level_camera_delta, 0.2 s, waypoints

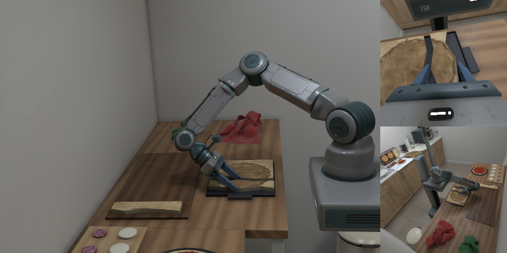R 104 685 1465, 73 65 -22, -27 -1 -96, 68. Base. Camera 707, -2 31 95, 100 7 0

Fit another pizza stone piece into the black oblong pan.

R502499499503502499511 B500500500
